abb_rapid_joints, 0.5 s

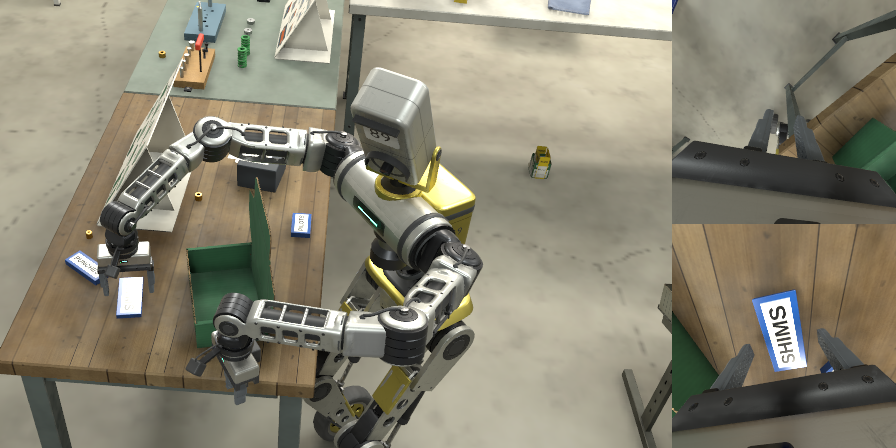R joints 100 30 -116 60 -71 77 -43, 575 -255 894, 0 -1 -100, 93 -37 0, 89. L joints 109 33 -107 79 -73 87 41, 521 183 984, 0 0 -100, -5 -100 0, 30. Torso joints 371. Base. Camera 923 1031 2199, -44 -62 -65, -85 53 7
T_ROB_R: MoveAbsJ [100.2,30.3,-116.4,59.9,-71.5,76.9,-42.7], vmax, fine, tool0;
T_ROB_R: g_MoveTo 89.2;
T_ROB_L: MoveAbsJ [109.0,32.8,-107.3,79.1,-72.9,86.6,40.5], vmax, fine, tool0;
T_ROB_L: g_MoveTo 30.1;
Set_torso [371.1];
Set_base [0.0,0.0,0.0];

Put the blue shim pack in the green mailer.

T_ROB_R: MoveAbsJ [98.1,30.3,-116.3,59.3,-71.9,75.0,-43.0], vmax, fine, tool0;
T_ROB_R: g_MoveTo 84.2;
Set_base [0.0,-0.1,0.0];
